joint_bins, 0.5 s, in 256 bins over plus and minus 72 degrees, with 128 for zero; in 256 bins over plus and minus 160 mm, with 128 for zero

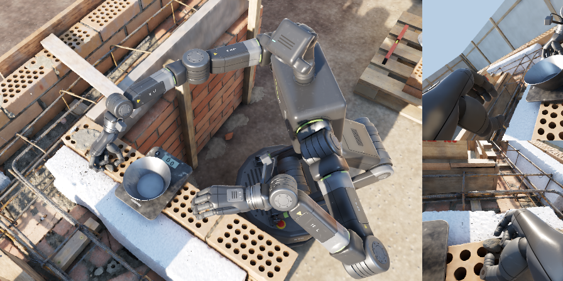R joints 104 -6 -86 25 -76 50 -159, 737 103 -2, -13 48 -87, 97 26 0, 21, tips 17 22 106, 17 72 108, 6 43 74, -10 40 66, -21 39 60. L joints 151 99 -100 133 76 -60 32, 448 358 162, 55 -7 -83, -82 12 -56, 34, tips 15 -23 124, 21 -71 125, 4 -71 125, -12 -71 121, -28 -74 109. Torso joints 153. Camera 476 746 1111, -7 -53 -85, -99 17 -2

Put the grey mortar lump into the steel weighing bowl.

128 128 128 128 128 128 128 28 128 131 128 129 122 128 128 128 128 128 128 128 128 128 128 128 128 128 128 128 128 128 90 128 128 128 128 128 128 128 128 128 128 128 128 128 128 128 128
